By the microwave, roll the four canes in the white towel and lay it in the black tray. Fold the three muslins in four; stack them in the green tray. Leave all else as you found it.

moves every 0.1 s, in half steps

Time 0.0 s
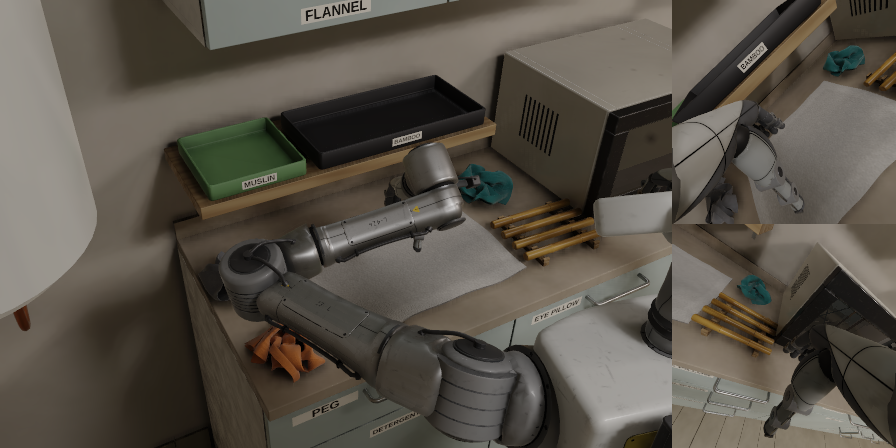C537 R663711532500600500477500597104t509490633i525612635m507613635r489613631e728713467 L537707521500600500523500403104t509510633i525388635m506387635r489387631e468680451

R499498497 L499498497
R496498499t500503501i500497501m500497500r500497500 L497498497500502500500t500498500i500501500m500501500r500502500
R489500501t500510502i500495501r500494500e502486507 L495498496t500492502i500504501m500502500r500503500
R480502504498498499500t500501500i500499500m500499500r500499500e505474512 L492498493500506500500t500498500i500503500m500503500r500503500
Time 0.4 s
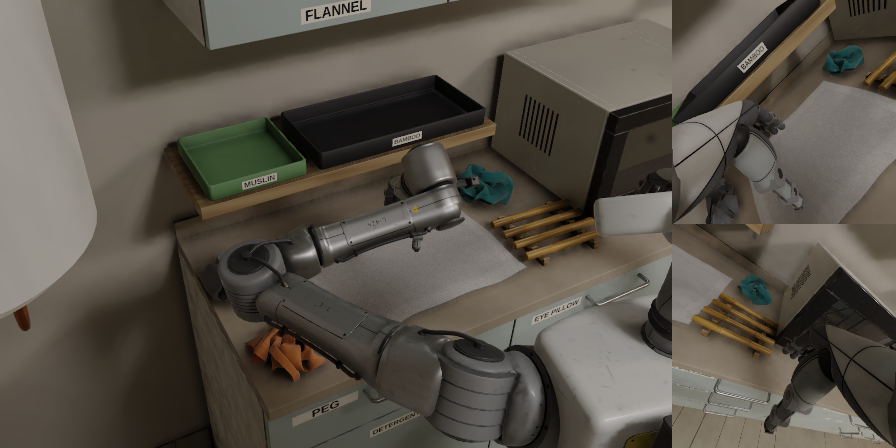C537 R662712532500600499477501597097t510496635i525608636m507610635r489609631e728712467 L536707521500600500522500402100t509506634i525390635m506389635r489389631e468680451

R470504509496496499500t500502500i500498500m500497500r500498500e505464518 L487498489500512500500t500493501i500504501r500503500
R460508512496494499500t500501499i500497499m500495500r500496500e491472529 L481496488500516500500t500487502i500507502m500504501
R449510515496492499500t501504500i500495500 L477496486500518500500t500500499i500501500m500503500r500502500
R444514518494492498500t501504500i500496500m500495500r500495500 L473494485501522498500t499501500m500501500r500503500
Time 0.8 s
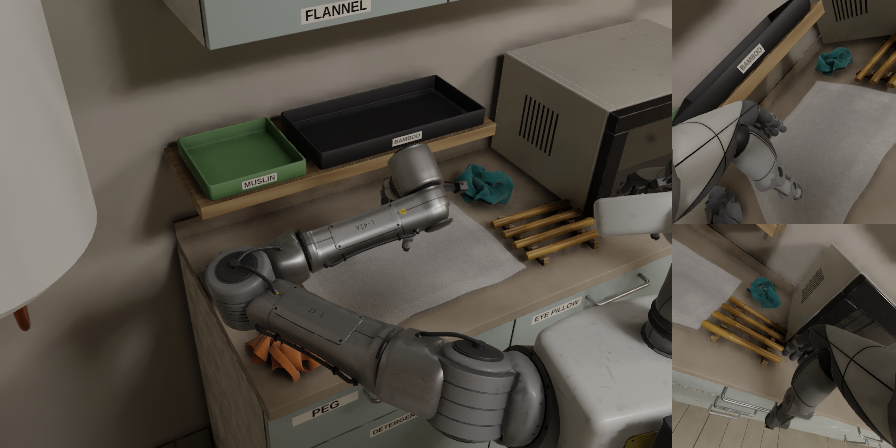C537 R655713535501600496473504596092t510497634i525605635m506606635r489606631e727707473 L533706519499600500512500401087t511497635i525396637m506392636r489391631e464679446

R439516520494492500500t501504500i500495500m500495500r500495500 L469496484501526498500t499494500i500504500m500503500r500504500
R434516523494492500500t501504500m500495500r500495500 L466494481500528500500t500501499i500500499m500502500
R432518522494492498500t501504500i500496500m500495500r500495500 L464494480500530500500t499502500i500499500m500501500r500503500
R432520522494490498500t501506500i500495500m500495500r500495500 L462492480501532498500t499493500i500505500m500504500
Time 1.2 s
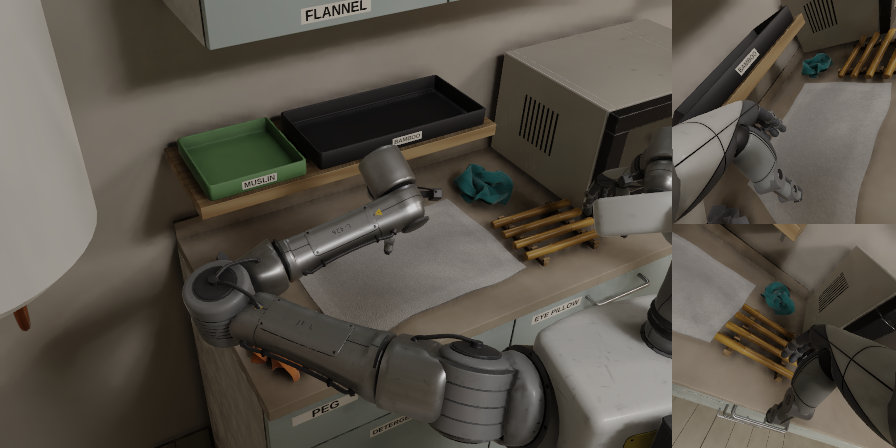C537 R640718540504599491467510594081t511503634i525599635m506600635r489599631e716708483 L526705516500600500488500401091t510501635i525394636m506394636r489396631e457678436

R434520521494490498500t501504500i500495500m500495500r500495500 L459494478500532500500t500501499i500501500m500501500r500502500
R439520520494492498500t501506500i500493500m500493500r500495500 L459494476500534500500i500503500m500504500r500503500
R443522520494494498500r500495500 L459494476500536500500t499505499i500498500m500500499
R450522518496494499500t501507500i500493500m500493500r500493500 L459492476500536500500t500491501i500506501m500504500r500503500
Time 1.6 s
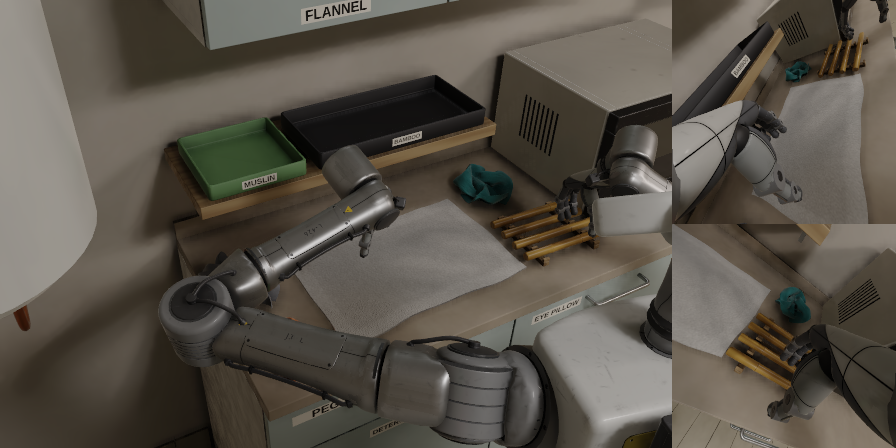C537 R627723545506599486462515591067t512509634i525592636m506592635r489593631e705710491 L517704511500600500464500407086t510500634i525398636m506397635r489399631e452674423

R458522514496494499500t501508500m500495500 L457492476500536500500t500499500i500500499m500501500
R470522509498496499500t502510500i500493500m500493500r500493500 L459494476500536500500t500498499i500501499m500505500r500503500
R479520506500496500500t501504500r500495500 L461494479498534499500t500501499i500500499m500504500
R489520503500498500500t501503500i500495500m500495500r500495500 L462492480498534499500t500497500i500504500m500505500r500503500
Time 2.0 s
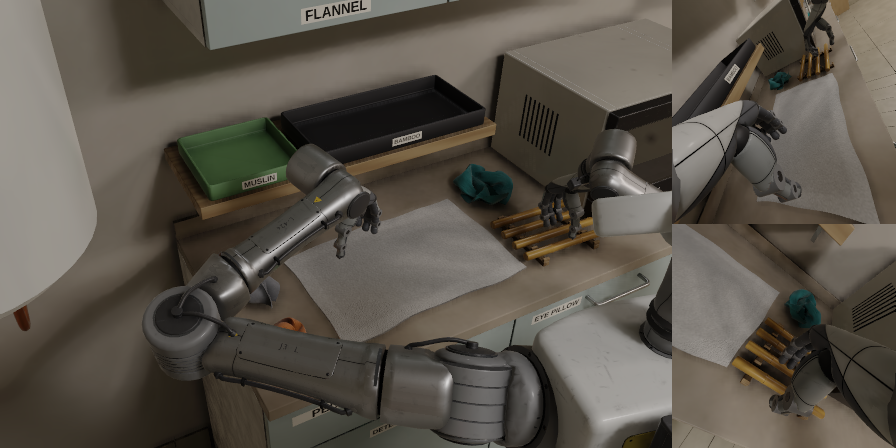C537 R621727547507599484459517590052t513518634i525585636m506586635r489586631e698711493 L509704507500600500444500417079t511496634i525400635m506402635r489402631e449671414

R498522499t500503500i500495500m500495500r500495500 L464494480500532500500t500495500i500503500m500501500r500504500
R501526498i500495500m500495500r500495500 L466494481500532500500t501484500i500509501m500504500
R503526499t501504500i500495500m500495500r500495500 L468492481500530500500t500498500i500502500m500503500
R503528499t501504500i500495500m500495500r500495500 L472494483500526500500t500499500i500504500m500504500r500503500
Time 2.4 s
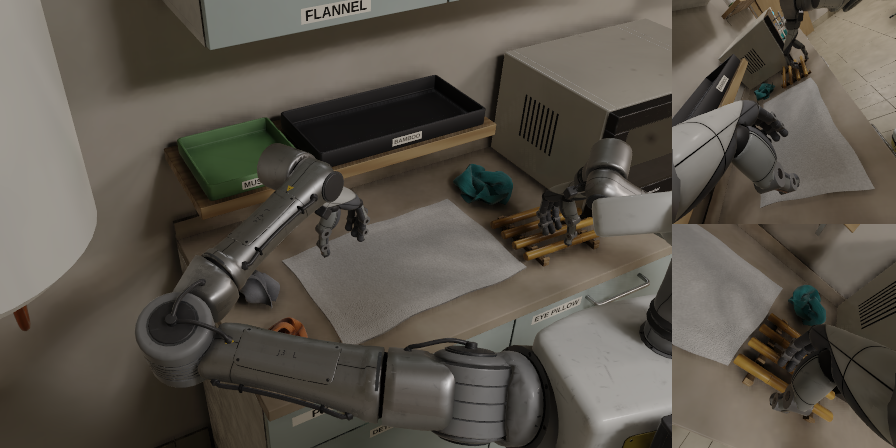C537 R621733547507598484459517590042t514521634i525579636m506579635r489579631e698714492 L501702503500600500425501434065t512487634i525407636m506406635r489405631e448669409

R501528496t501504500 L474496483500522500500t500503500i500498499m500501500r500501500
R501526498t501504500i500497500m500497500r500497500 L479496487500520500500i500502500m500503500r500503500
R503522499t500501500i500499500m500499500r500498500 L483494488499516502500t500498500i500501500m500501500r500504500
R503520499t501511498i500493498m500497499r500497500 L488496492499512502500t501487499i500508500m500504500
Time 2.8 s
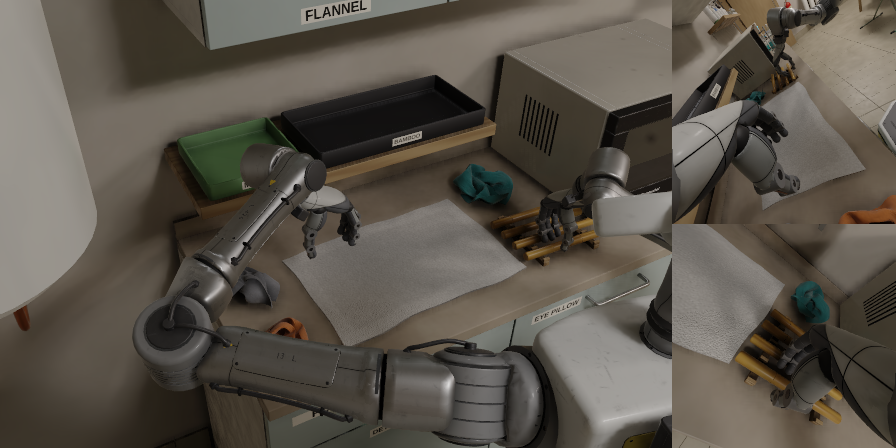C537 R620737547507599485459516590033t514525634i525575635m506573634r489576631e699717491 L497702500500600501417500445064t512488634i525408636m506408635r489409631e447669408

R503522497t502524493i499485496m500494498 L491498495497508501500t500498500i500503500
Rt503534488i498480494m500492498 L496500499498504499500t500495500i500503500
Rt502524491 Lt499505500i500499500
Rt497483505i501511503m500510504
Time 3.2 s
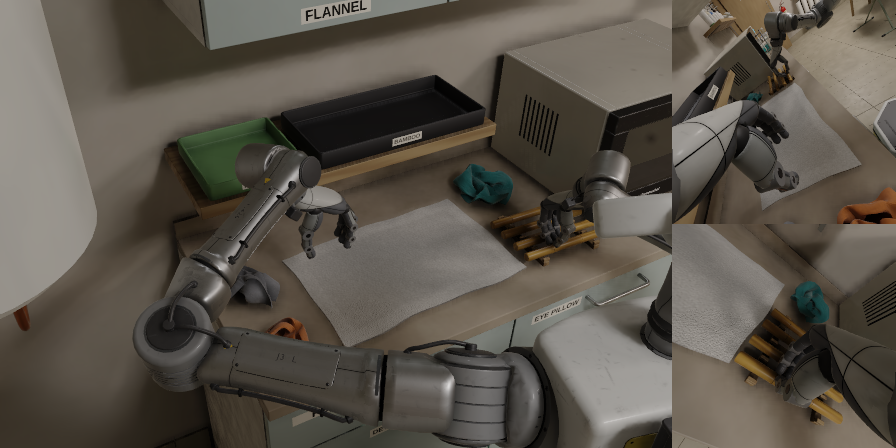C537 R620738547507599486459515590003t518544629i523563632m506564631r489573631e699717490 L496702500501600500415501447057t513484634i525411636m506411635r489411631e447669408

Rt496479506i502514504m501512506
Rt496476506i502516504m501514506r500501500
Rt498490502i501505501m501516506r499502500 Lt500501500
Rt500501500m501515505r500501500 L504498501
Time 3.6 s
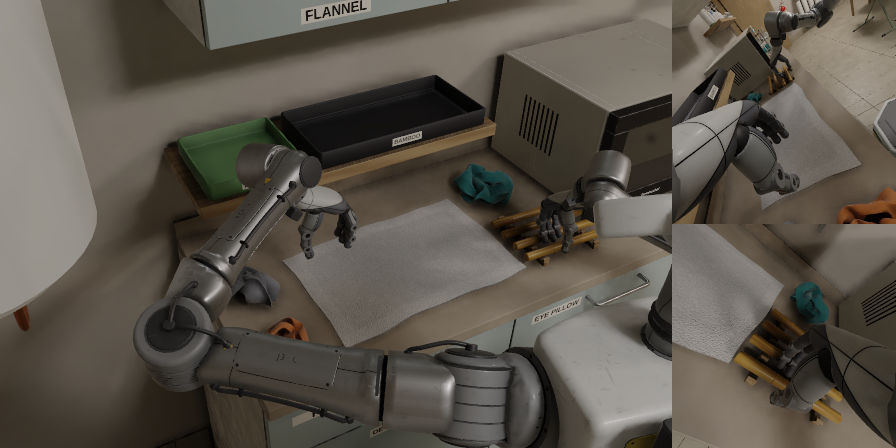C537 R621737547507599487459514590033t514523635i525575636m507570634r488574631e699717490 L496702500500600500415500447059t512487634i525411635m506411635r489411631e447669408

Rt501505499m500514504 L506498502
Ri500499500m500512504
Ri500498500m500512504
Rt500501500
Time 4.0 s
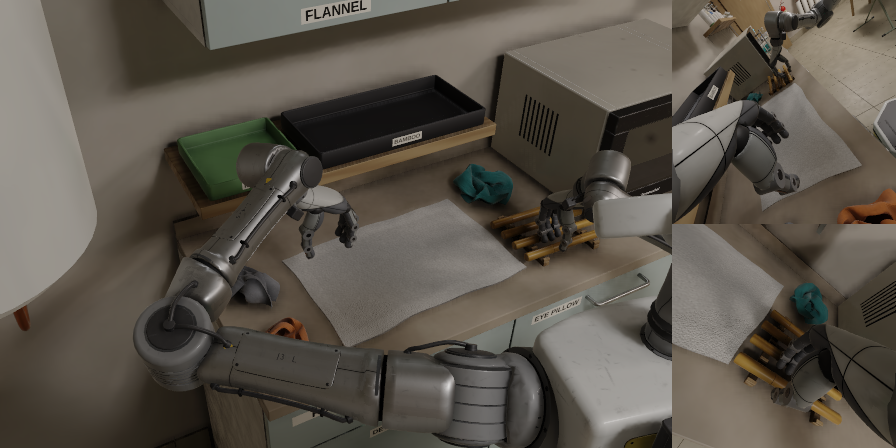C537 R620737547507599488459514590030t515527634i525574636m506574635r489574631e699718490 L496702500500600500415500447060t512487634i525411635m506411635r489411631e447669408

L502498501
R503520497494500500500
R506514496499498502500
R507506492507498504500m501509504
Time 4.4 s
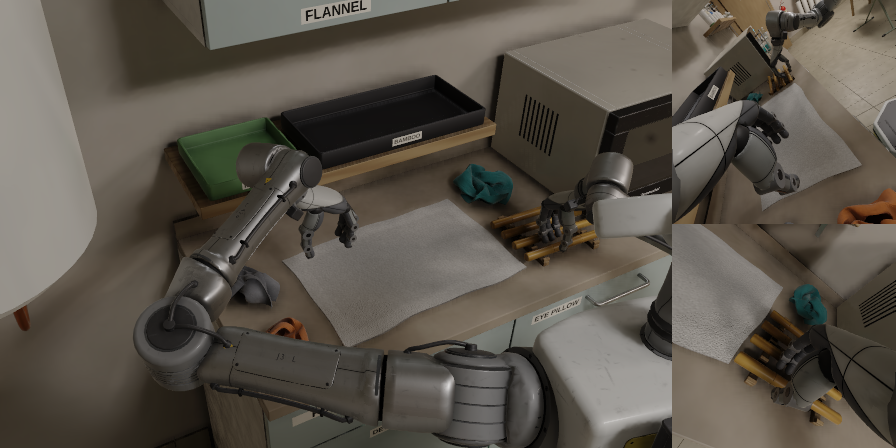C537 R621737547505599490459511590030t515528634i525573636m506575636r489574631e700718489 L496702500500600500415500447060t512487634i525411635m506411635r489411631e447669408

R507500490514500509500m501508503
R506494489520500511500
R505494491520498511500m500502500
R504498493518498508500m500494498
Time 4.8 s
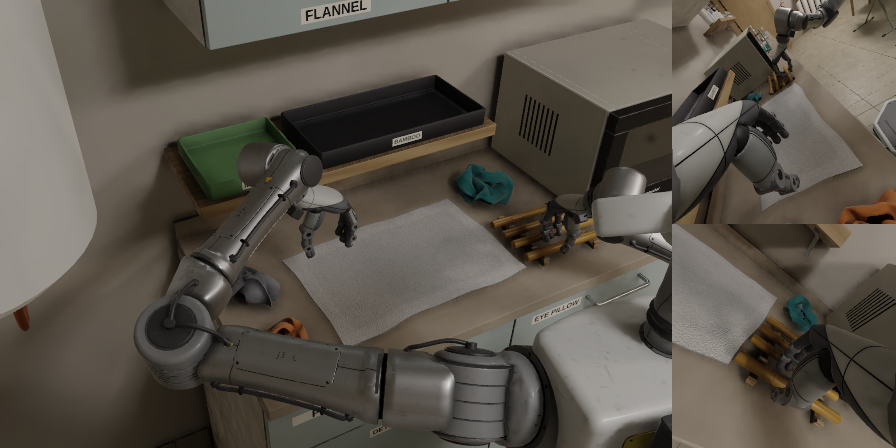C537 R621737546498600504458495590034t515528634i525573636m507582639r489574631e705722483 L496702500500600500415500447060t512487634i525411635m506411635r489411631e447669408

R504506495517500507500m499492497
R504512495517500507500m500493497
R504514495515500507500
R504512495513500506500
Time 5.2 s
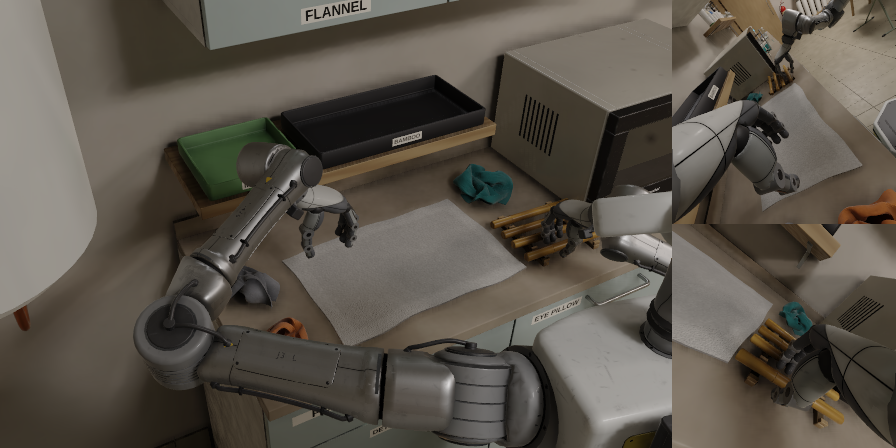C537 R621739546493599515458483589030t515528634i525573636m507574635r489574631e708727477 L496702500500600500415500447060t512487634i525411635m506411635r489411631e447669408

R501508496509500505500m500499500
R501504496505500504500
hold
R501500498502500501500
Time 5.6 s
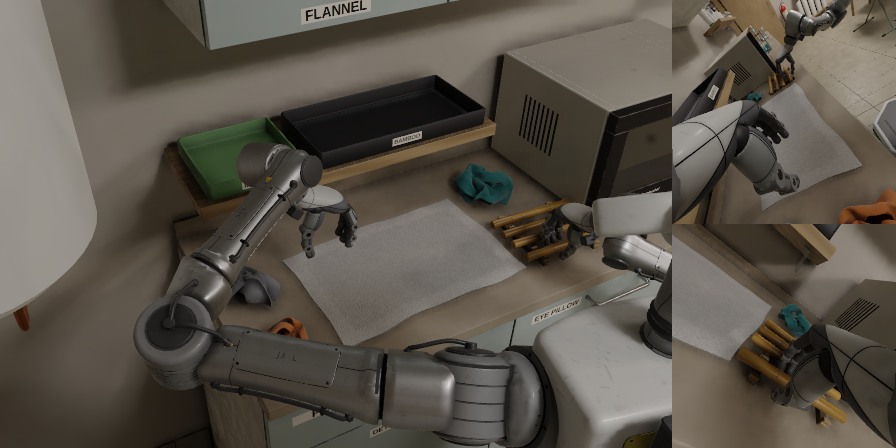C537 R621740546491598519459479589029t515528634i525573636m507573635r489574631e708730474 L496702500500600500415500447060t512487634i525411635m506411635r489411631e447669408

Rt500501500i500498500m500499500
R503500499t501504500i500496500m500496500r500496500
Rt500505499i499496499m500498499
Rt500501500i500498500m500498500r500499500
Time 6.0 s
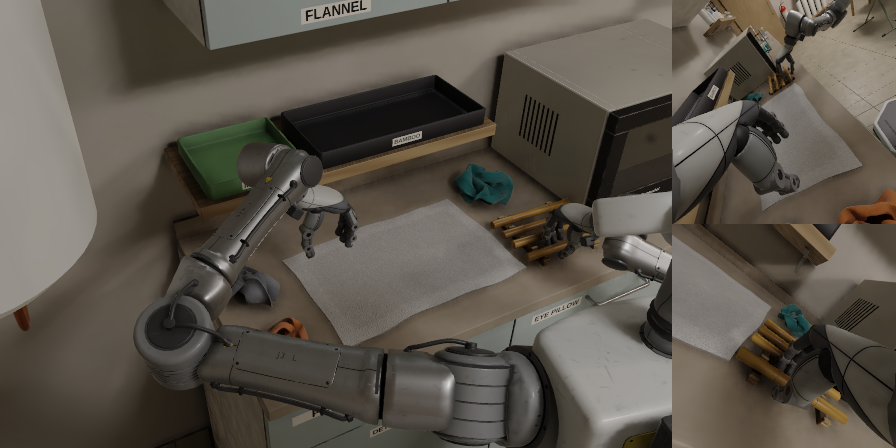C537 R621740546491598519459479589022t515532634i525569635m507570635r489571631e708730474 L496702500500600500415500447060t512487634i525411635m506411635r489411631e447669408

Rt500502500i500498500r500498500
Rt500506499i500496499m500498500r500496500
R500498500t501513497i499492498m500496499r500495500
Rt501516495i499490497m499494498r500494500
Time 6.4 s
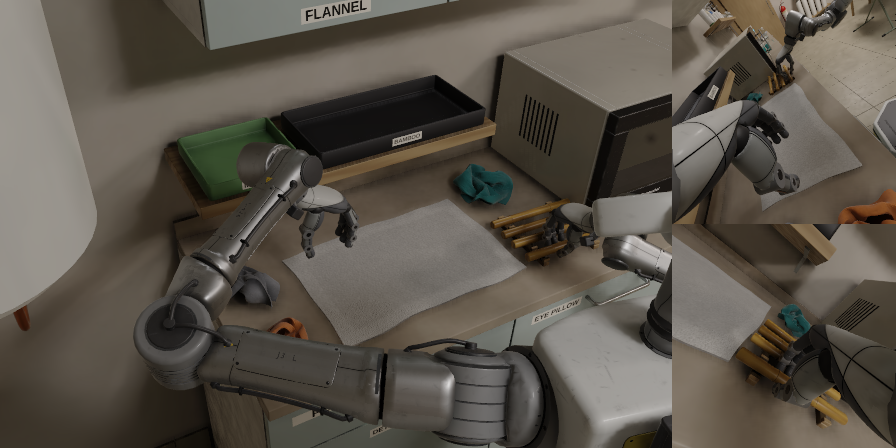C537 R621740546491598519459479589017t516535634i525567635m507568635r489568631e708730474 L496702500500600500415500447060t512487634i525411635m506411635r489411631e447669408

Rt501514495r500498499
Rt501514495i499490497r500497499
Rt501514496m500496499r500497499
Rt501514496r500498499
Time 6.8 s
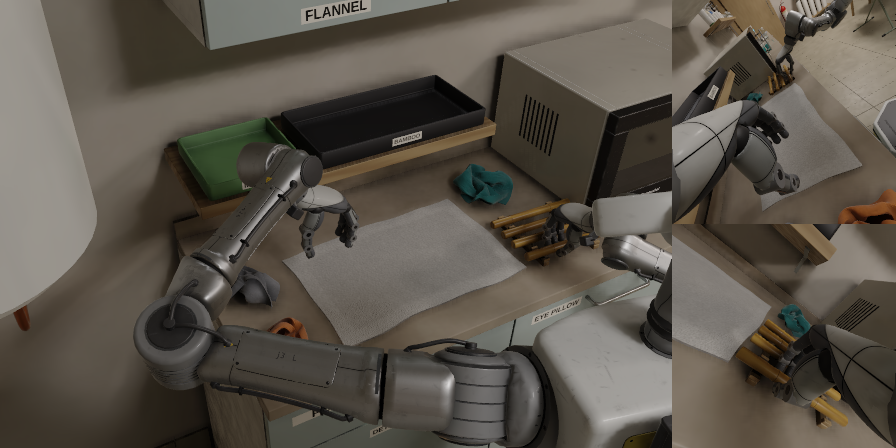C537 R621740546491598519459479589016t516535633i525567635m506567635r489567631e708730474 L496702500500600500415500447060t512487634i525411635m506411635r489411631e447669408

R500500500t501514496r500498499
Rt501514496
Rt501514496
Rt500515496
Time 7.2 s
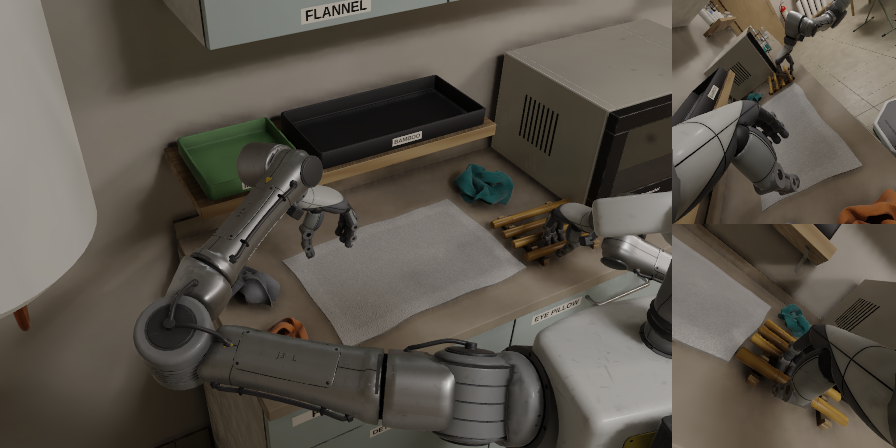C537 R621740546491598519459479589016t516535634i525566635m506567635r489567631e708730474 L496702500500600500415500447060t512487634i525411635m506411635r489411631e447669408

Rt500515496
Rt500515496
Rt500515495
Rt500515495
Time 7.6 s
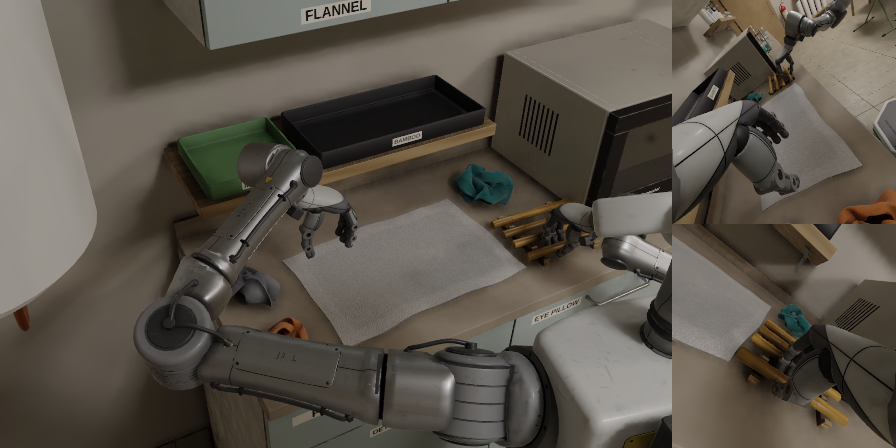C537 R621740546491598519459479589016t516535634i525566635m506567635r489567631e708730474 L496702500500600500415500447060t512487634i525411635m506411635r489411631e447669408

Rt500515495
R503498499t500514495
Rt500514495
Rt500514495
Rt500514495
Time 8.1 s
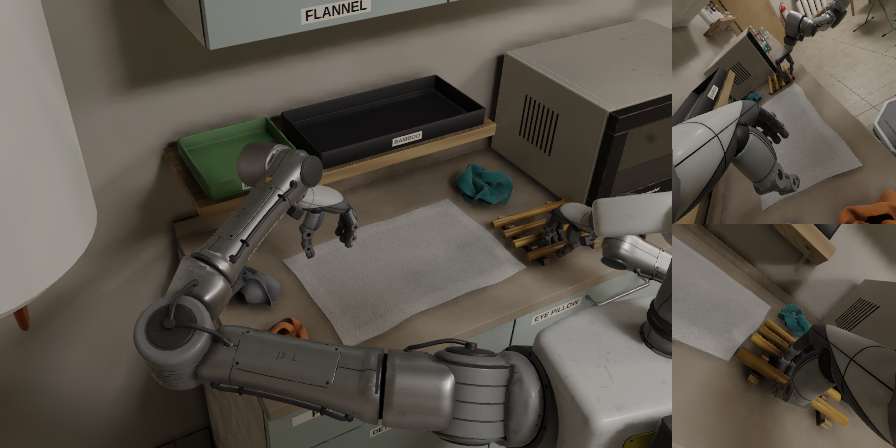C537 R621740546491598519459479589016t516535633i525566635m506567635r489567631e708730474 L496702500500600500415500447060t512487634i525411635m506411635r489411631e447669408

Rt500514496
R501496496t500514496
R501486496t500514496
R501476498t500515496
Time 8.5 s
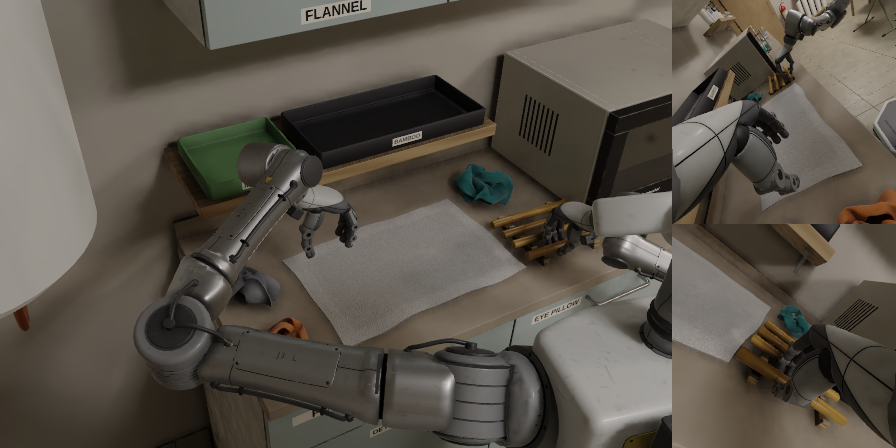C537 R621739546491598519459479589016t516535634i525566635m506567635r489567631e708730475 L496702500500600500415500447060t512487634i525411635m506411635r489411631e447669408

R499464497t500515496
R499458497t500515495
R497462497t500514495
R497472497t499514495
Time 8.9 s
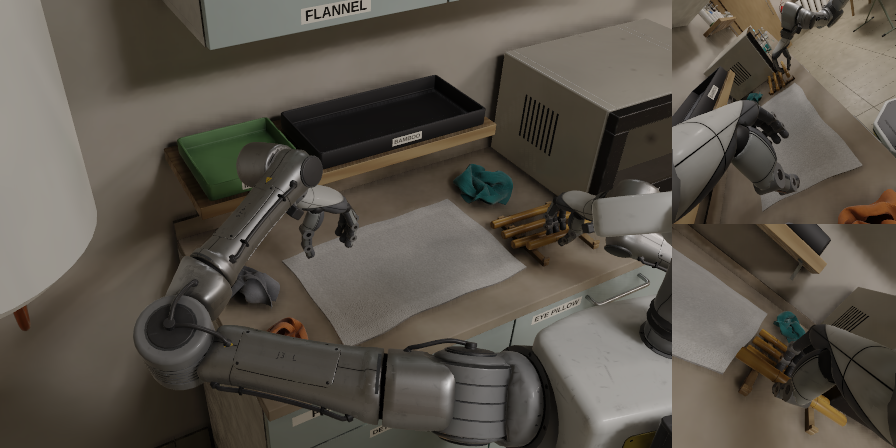C537 R621732546491598519459479589016t516535634i525566635m506567635r489567631e708726478 L496702500500600500415500447060t512487634i525411635m506411635r489411631e447669408

R495484496500498500500t499514495
R491492495500496500500t499514495
R485498495498492499500t499514496
R478498495498488499500t499514496
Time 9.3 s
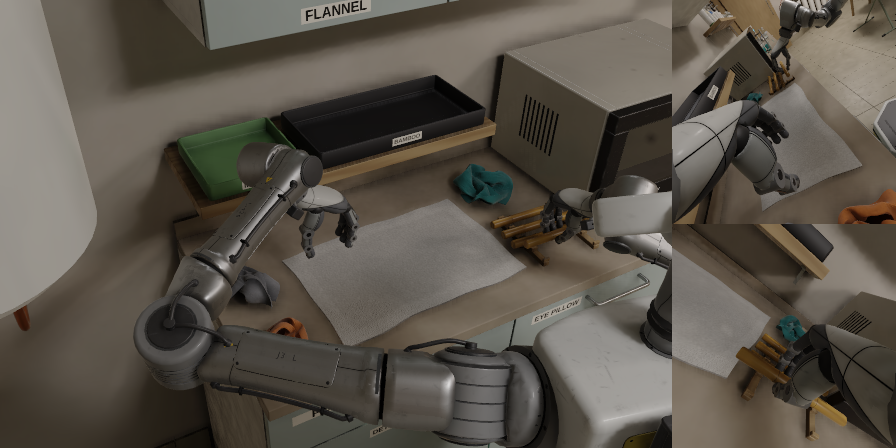C537 R618730545491598518455480587016t516535633i525566635m506567635r489567631e706725480 L496702500500600500415500447060t512487634i525411635m506411635r489411631e447669408

R473498493500484500500t499514496
R468498494500482500500t499515495
R463500492498478499500t499515495
R458498493498474499500t499514495
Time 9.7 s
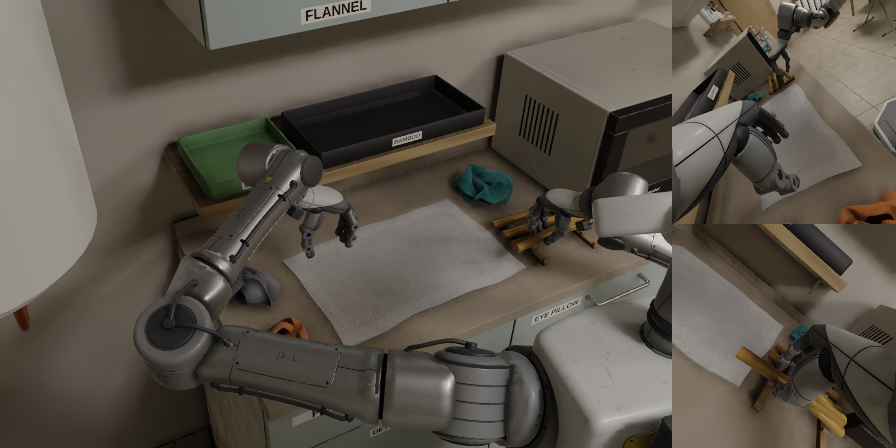C537 R611730544489598516445481581016t516535633i525566635m506567635r489567631e704724483 L496702500500600500415500447060t512487634i525411635m506411635r489411631e447669408

R454498492498472499500t499514495
R452498493498470499500t499514496
R448498492498468499500t499514496
R446498493498466499500t499514496
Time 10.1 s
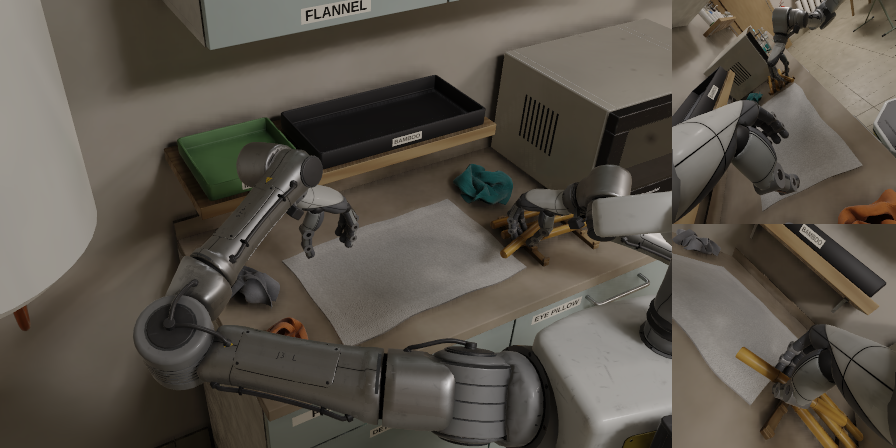C537 R601731543488599512428483568016t516535633i525566635m506567635r489567631e700721487 L496702500500600500415500447060t512487634i525411635m506411635r489411631e447669408

R444498492499464497500t499514496
R442498492499462497500t499514495
R440498491498462499500t499514495
R438498491498460499500t499514495
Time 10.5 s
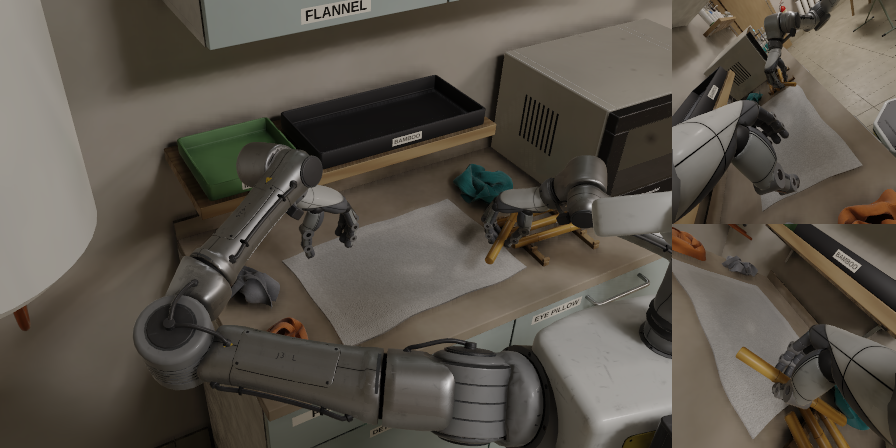C537 R588731541487599507413485546016t516535633i525566635m506567635r489567631e692717494 L496702500500600500415500447060t512487634i525411635m506411635r489411631e447669408

R437498493499460497500t498514496
R437498493499460497500t498514496
R438498491499462497500t498514496
R438500491501462498500t498514496
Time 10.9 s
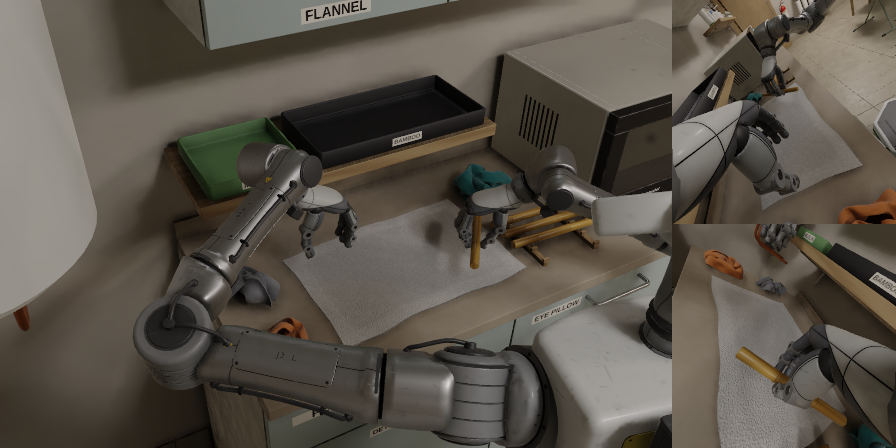C537 R573731539488599502402488516016t516535633i525566635m506567635r489567631e681711501 L496702500500600500415500447060t512487634i525411635m506411635r489411631e447669408

R438500491501462498500t498514495
R440498491501462498500t498514495r500499500
R444498492501464498500t498514495m500496498
R446498493501466498500t498514496
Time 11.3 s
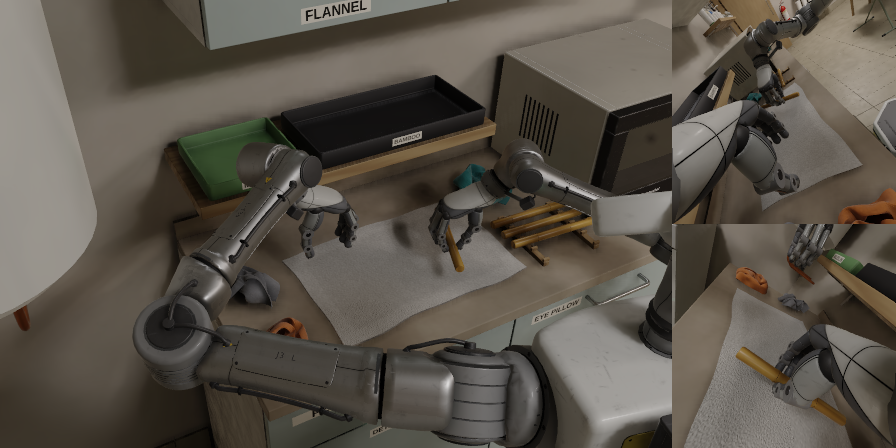C537 R560732537490599499401490489016t516535633i525566635m506567635r489567631e668706506 L496702500500600500415500447060t512487634i525411635m506411635r489411631e447669408

R448500492501468498500t498514496r500498499
R450500492501470498500t498514496
R454500492501472498500t498514496i498492498
R458498493501474498500t498514496m500497499
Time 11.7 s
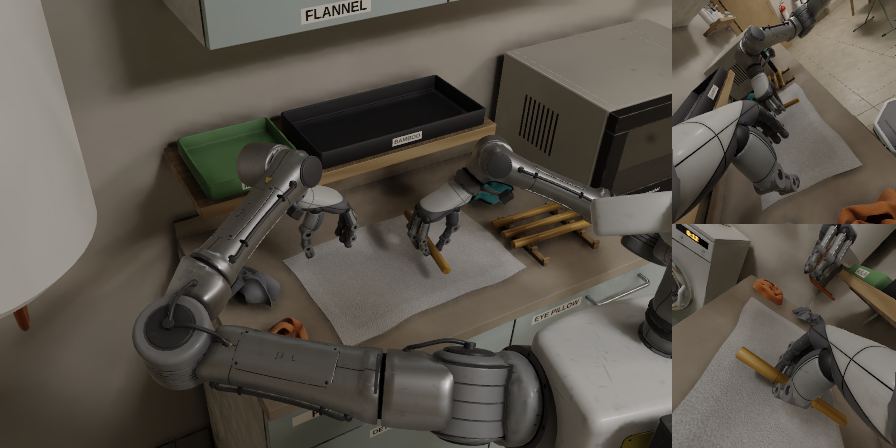C537 R550732536492600497406492468016t516535633i525566635m506567635r489567631e653702508 L496702500500600500415500447060t512487634i525411635m506411635r489411631e447669408

R464498493501478498500t498514496r500499500
R468500494503480499500t498514496i499491497
R473500493503484499500t498514496
R479500493502488501500t498514496
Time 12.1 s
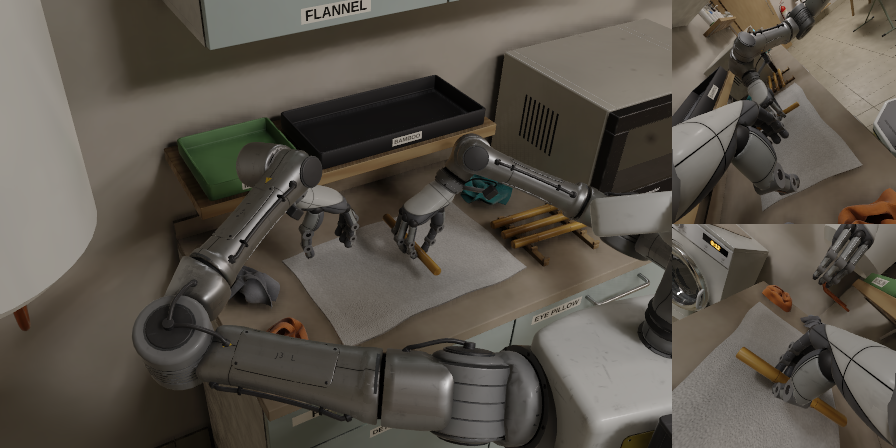C537 R543732535494600497411493455016t516535634i524566635m507567635r489567631e642699508 L496702500500600500415500447060t512487634i525411635m506411635r489411631e447669408

R487500496502492501500t498514495r500498499
R490502497500494500500t497514495
R495506496t497514495
R497510497t497514496r500499500
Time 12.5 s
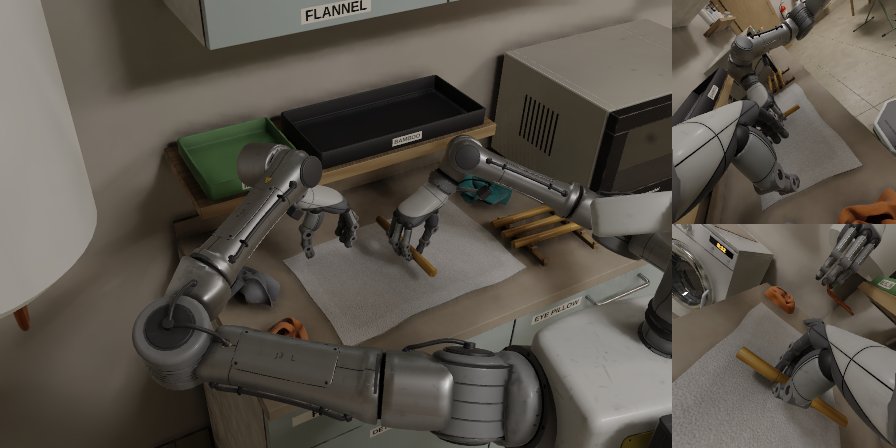C537 R540734534494600496413493452016t516535633i524566635m507567635r489567631e638698507 L496702500500600500415500447060t512487634i525411635m506411635r489411631e447669408

R499518496t497514496
R501524496t497514496
R501526496t497514496
R501524498t497514495r500498499
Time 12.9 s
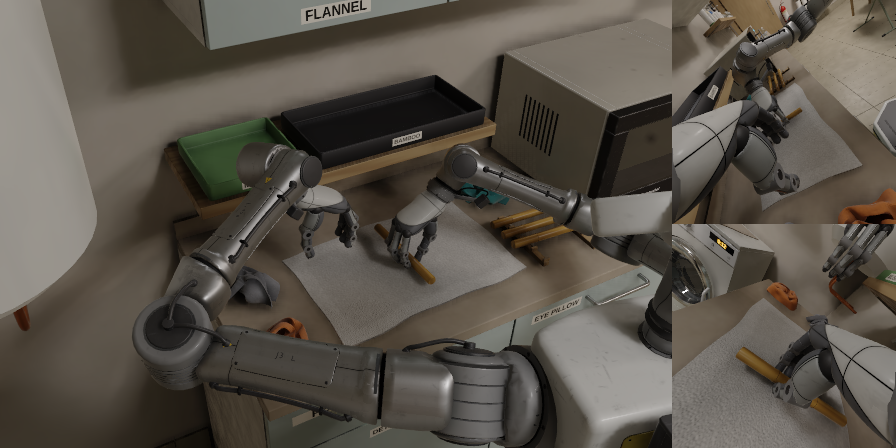C537 R540739534494600496413493452016t516535634i524566635m507567635r489567631e638701506 L496702500500600500415500447060t512487634i525411635m506411635r489411631e447669408

R501518498t497514495
R503512499t497514495
Rt497514496r500499500
R503500497t497514496
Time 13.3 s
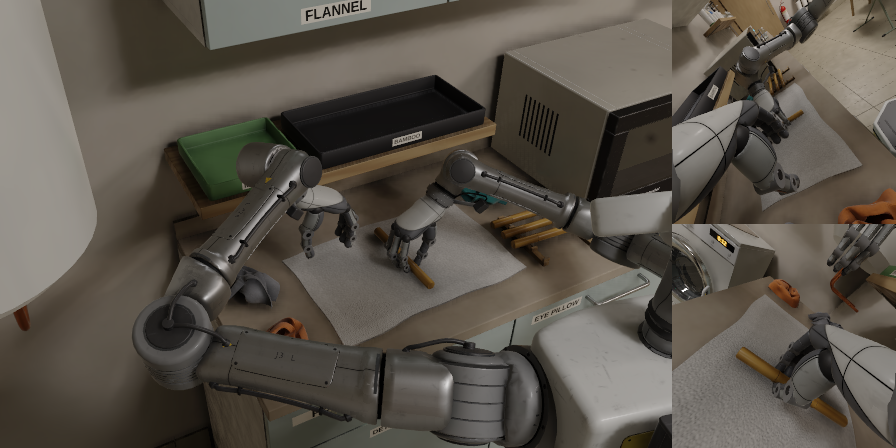C537 R540742534494600496413493452016t516535633i524566635m507567635r489567631e637702506 L496702500500600500415500447060t512487634i525411635m506411635r489411631e447669408

Rt497514496
Rt497514496
Rt496514496
Rt496514496r500498499
R503496499t496514495
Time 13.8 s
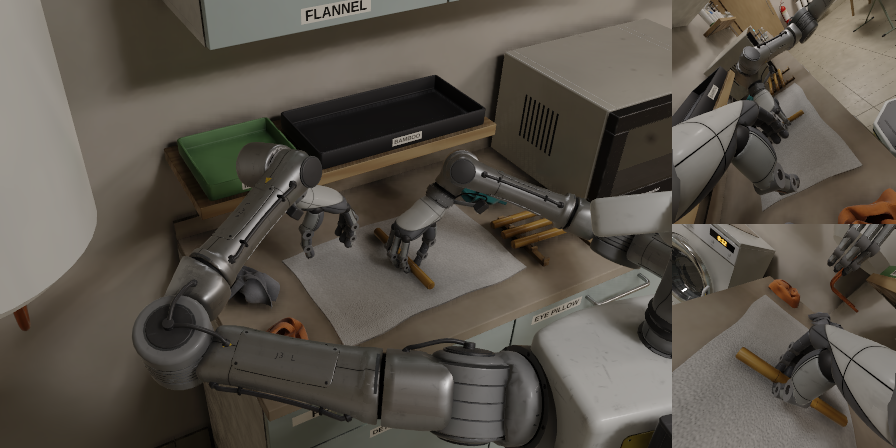C537 R540742534494600497413493452016t516535634i524566635m507567635r489567631e637702506 L496702500500600500415500447060t512487634i525411635m506411635r489411631e447669408

Rt496514495
Rt496514495r500499500
Rt496514496
Rt496514496
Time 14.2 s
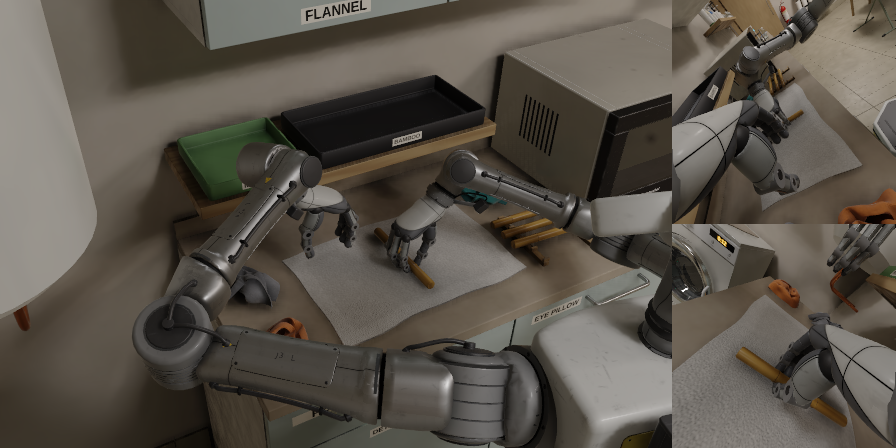C537 R540742534494600497413493452016t516535633i524566635m507567635r489567631e637702506 L496702500500600500415500447060t512487634i525411635m506411635r489411631e447669408

Rt496514496
R503498497t496514496i499492497
R503500497t496514495
R503502499t496514495
R503502499t496514495r500498499
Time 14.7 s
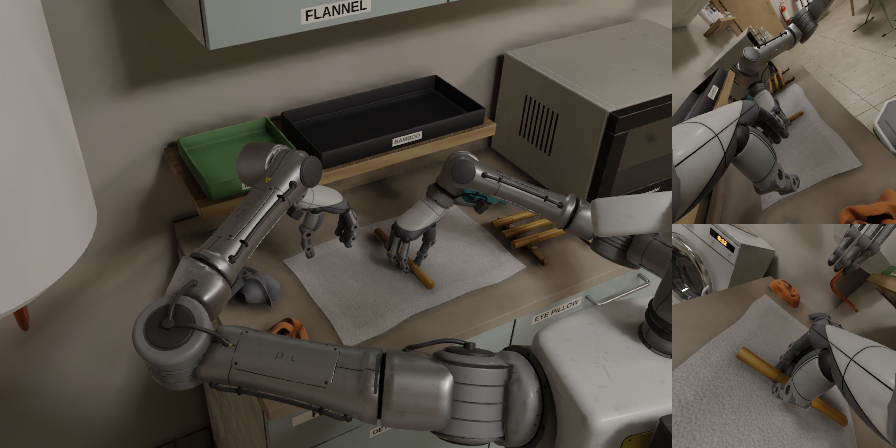C537 R540742534494600497413493452016t516535633i524566635m507567635r489567631e638702506 L496702500500600500415500447060t512487634i525411635m506411635r489411631e447669408

Rt496513496
Rt496513496
Rt498506498i500496499m500498499r500499500
Rt500501500i500501500m500501500r500500501
Rt500499500r500501500
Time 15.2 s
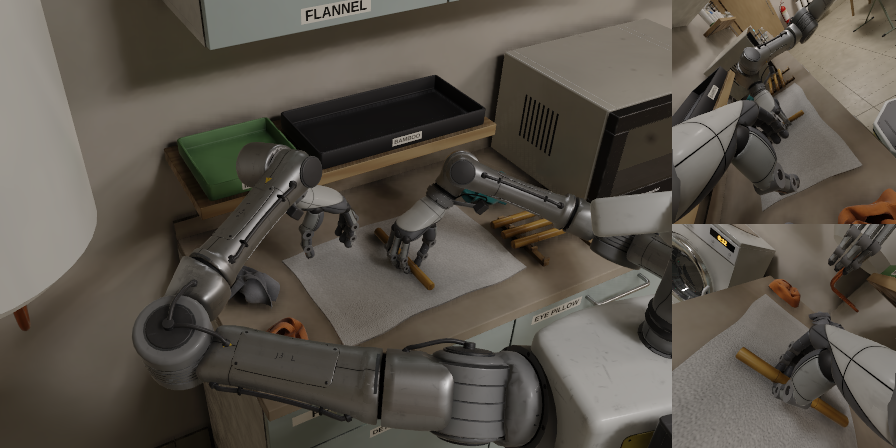C537 R540742534494600497413493452017t516534633i525567635m507567635r489567631e638703506 L496702500500600500415500447060t512487634i525411635m506411635r489411631e447669408

Ri500501500m500501500r500501500
Rt500499500i500501500m500501500r500502500
Rt500499500i500502500m500502500r500503500
Rt500497500i500503500m500504500r500504500
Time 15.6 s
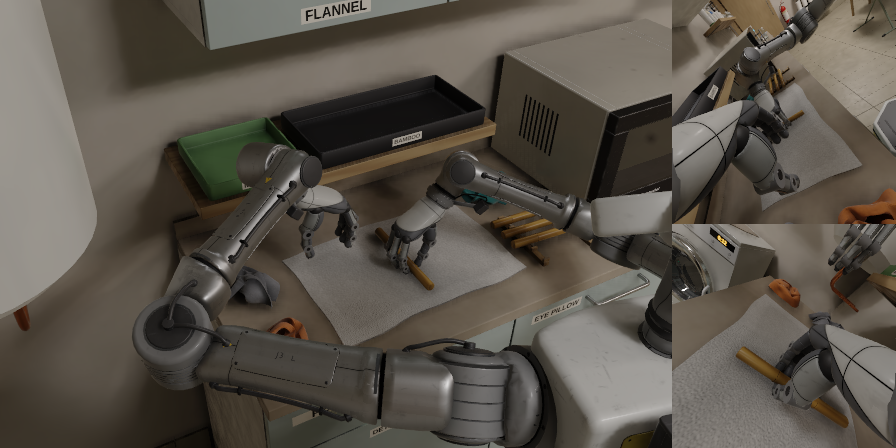C537 R540742534494600497413493452020t516532634i525569635m507569635r489569631e638703506 L496702500500600500415500447060t512487634i525411635m506411635r489411631e447669408

Ri500503500
Ri500503500m500503500r500503500
Rt500498500r500502500
Rr500502500
hold
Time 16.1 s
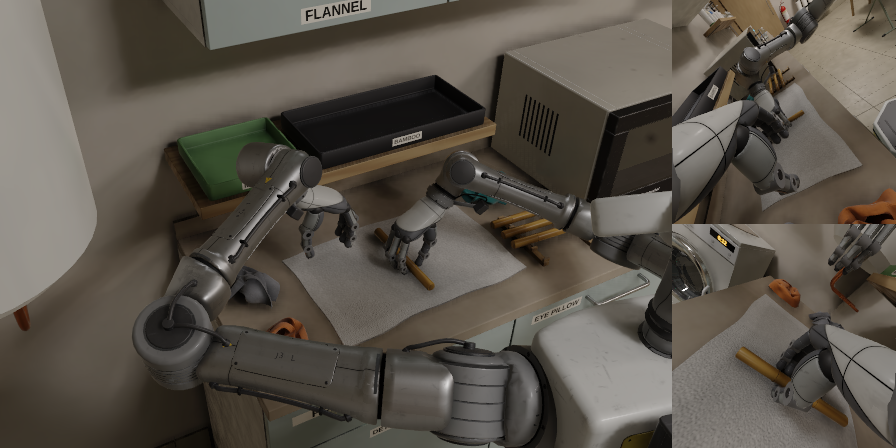C537 R540742534494600497413493452027t515530633i525573635m507573635r489573631e638703506 L496702500500600500415500447060t512487634i525411635m506411635r489411631e447669408

hold
R503488499
R503476499
R503460497
R503454497
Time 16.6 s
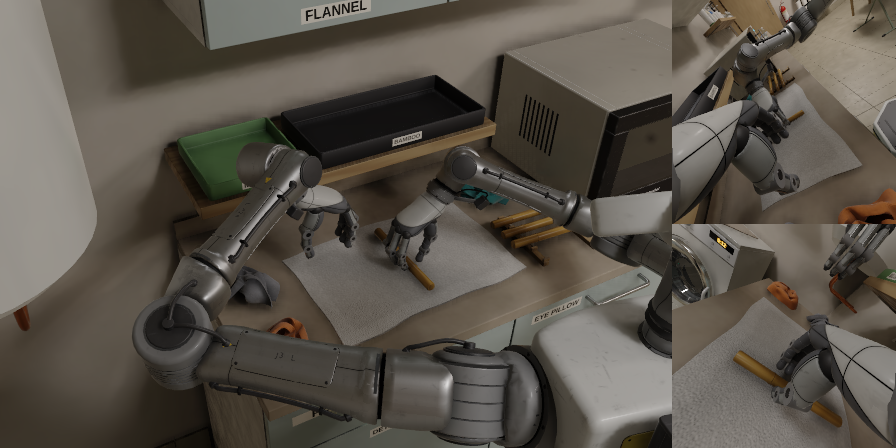C537 R540738534494600497413493452028t515529634i525573635m507573635r489574631e638701506 L496702500500600500415500447060t512487634i525411635m506411635r489411631e447669408

R503456499
R503468499
R504482499500502500500
R509492499500504500500
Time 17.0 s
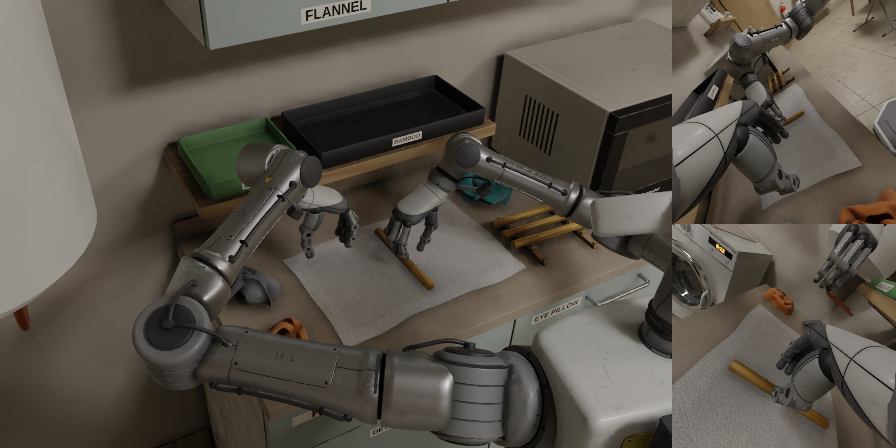C537 R540732534494600497412493452028t515529634i525573635m507573635r489574631e638698507 L496702500500600500415500447060t512487634i525411635m506411635r489411631e447669408

R516496501499508502500e518500504
R522498503499512502500
R530500505499516502500
R534500507499518502500
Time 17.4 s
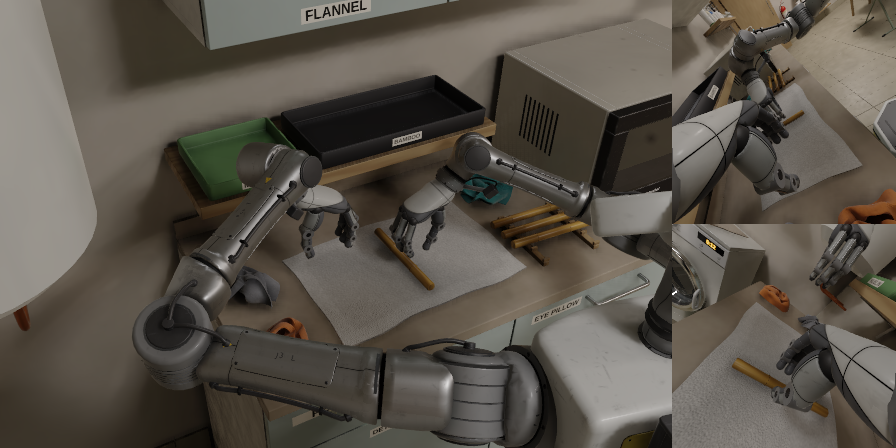C537 R544731535493600497409492460028t515529634i525573635m507573635r489574631e644699508 L496702500500600500415500447060t512487634i525411635m506411635r489411631e447669408

R539498508499522502500
R543498510499524502500
R548498509499528502500
R551500510499530504500
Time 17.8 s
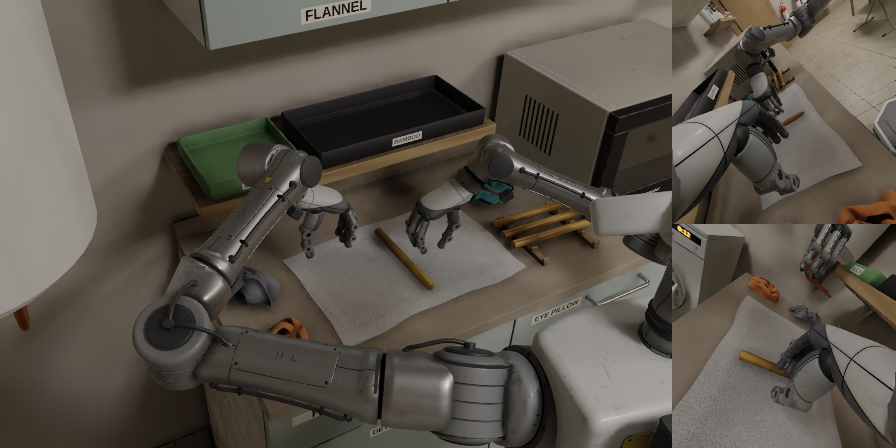C537 R552731537491600498403491476028t515529634i525573635m507573635r489574631e656702508 L496702500500600500415500447060t512487634i525411635m506411635r489411631e447669408

R555500513499532504500
R558500515499534504500
R561500513499536502500
R563500514501536503500
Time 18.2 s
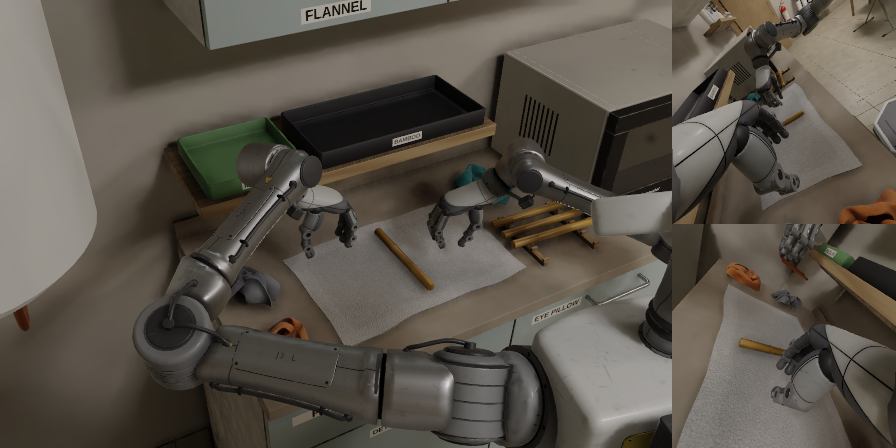C537 R563732541489599500401489501028t515529634i525573635m507573635r489574631e670707505 L496702500500600500415500447060t512487634i525411635m506411635r489411631e447669408

R565500514501538503500
R565500514501538504500
R567500515501538504500
R567500515501540503500
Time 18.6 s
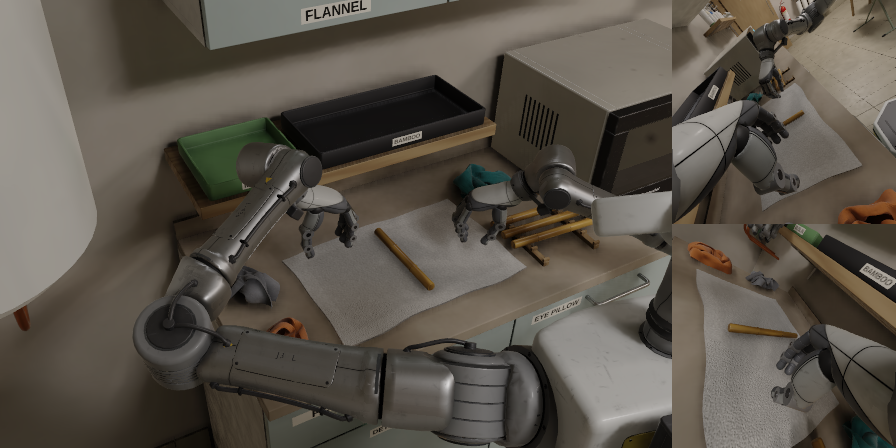C537 R577732544486599504405486528028t515529634i525573635m507573635r489574631e683711500 L496702500500600500415500447060t512487634i525411635m506411635r489411631e447669408

R565500514501540503500
R565500514501540503500
R565500514501538503500
R563500514502538501500
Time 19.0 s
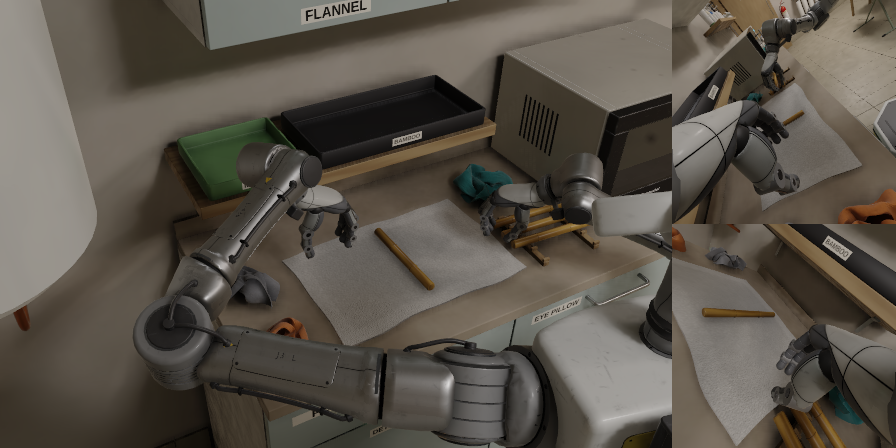C537 R588732548486599508415484551028t515529634i525573635m507573635r489574631e693716494 L496702500500600500415500447060t512487634i525411635m506411635r489411631e447669408

R561500513502536501500
R557500512504534501500
R555500513503532503500
R551502512502532501500
